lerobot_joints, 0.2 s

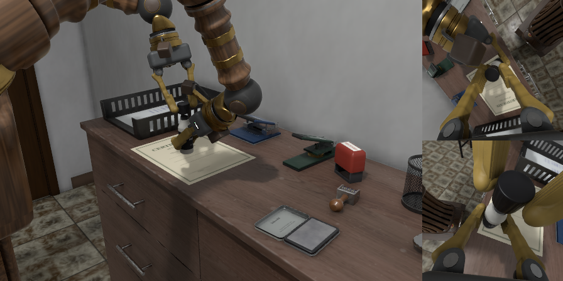R joints 116 4 -6 89 73 -60 30, 511 -132 101, 7 79 -62, 100 -9 0, 28. L joints 108 -8 60 60 134 59 -71, 510 -132 185, -3 -31 -95, -82 55 -15, 26. Torso joints 410. Camera -115 -683 442, 73 56 -38, 59 -80 -3
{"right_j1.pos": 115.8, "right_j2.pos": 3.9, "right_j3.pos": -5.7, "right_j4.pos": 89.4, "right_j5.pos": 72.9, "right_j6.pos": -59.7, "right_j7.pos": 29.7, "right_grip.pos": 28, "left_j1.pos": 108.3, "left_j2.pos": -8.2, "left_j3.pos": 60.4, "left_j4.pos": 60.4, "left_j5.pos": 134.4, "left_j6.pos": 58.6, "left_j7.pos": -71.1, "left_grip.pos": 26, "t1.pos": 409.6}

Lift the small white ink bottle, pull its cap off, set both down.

{"right_j1.pos": 116.1, "right_j2.pos": 3.9, "right_j3.pos": -5.8, "right_j4.pos": 89.7, "right_j5.pos": 72.8, "right_j6.pos": -59.6, "right_j7.pos": 29.6, "right_grip.pos": 0, "left_j1.pos": 109.2, "left_j2.pos": -8.1, "left_j3.pos": 61.1, "left_j4.pos": 60.1, "left_j5.pos": 134.8, "left_j6.pos": 59.9, "left_j7.pos": -71.1, "left_grip.pos": 0, "t1.pos": 409.6}
